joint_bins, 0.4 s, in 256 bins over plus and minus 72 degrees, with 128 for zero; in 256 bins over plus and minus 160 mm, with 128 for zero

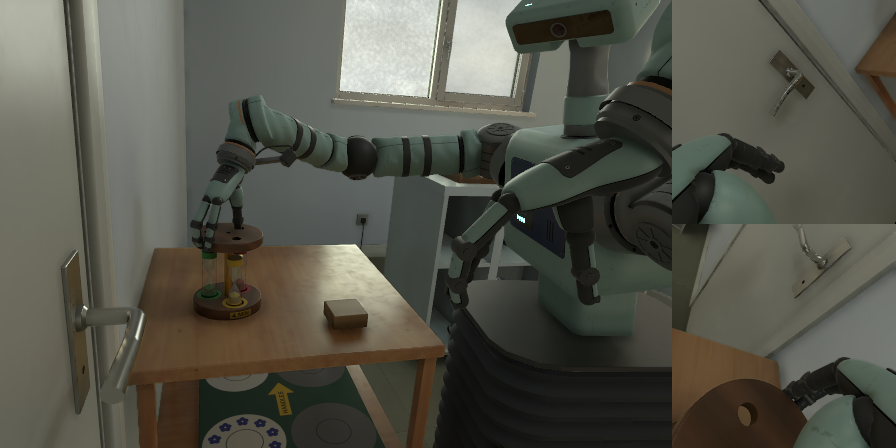R joints 86 28 -44 63 102 -88 10, 632 -10 134, 0 -5 -100, 48 88 -4, 76, tips 11 -6 104, 18 83 106, 4 82 105. L joints -25 87 69 122 127 -105 58, 355 434 253, 0 0 -100, -100 0 0, 81, tips 13 10 103, 18 -89 104, 3 -90 105. Torso joints 209. Base. Camera 526 727 384, -10 -95 -29, -99 9 8

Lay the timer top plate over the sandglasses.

126 127 128 128 126 130 127 194 129 128 128 128 128 128 128 128 128 128 128 128 128 128 128 128 255 128 128 128 128 128 128 128 128 128 128 128 128 128
